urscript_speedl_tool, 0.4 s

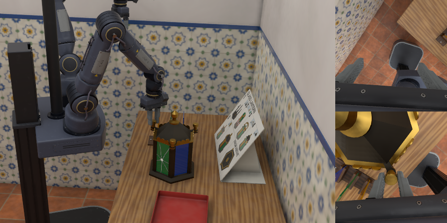R -32 833 1665, 1 100 0, -79 0 -61, 25. L -223 569 2193, 0 100 0, 51 0 -86, 110. Camera 1040, 2 43 90, 100 -4 0

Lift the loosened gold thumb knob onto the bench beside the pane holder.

speedl(in_tool([0.000, 0.000, 0.000, 0.01, -0.01, -2.24]), a=5) # right
rq_move(209) # right
speedl(in_tool([0.000, 0.000, 0.000, 0.00, 0.00, 0.00]), a=5) # left
rq_move(0) # left
